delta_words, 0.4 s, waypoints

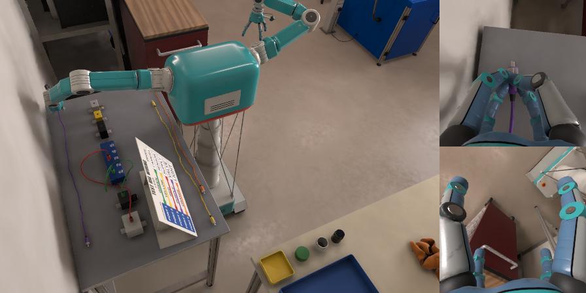R 264 1101 1721, 0 100 0, -91 0 -42, 126, tips 0 -73 123, 72 0 123, 0 72 123, -72 0 123. L -813 1357 1311, -30 80 52, 32 -43 84, 4, tips 0 3 120, 6 0 122, 0 -15 122, -15 0 122. Base. Camera 1419, 5 78 62, 100 -6 0

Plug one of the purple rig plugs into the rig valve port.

R right 0i500500500 L right 33 up 55 away 12 tipnear 15 ccw 16 tipright 12 close 4t500483487i471500475m500528480r528500480 B500500500
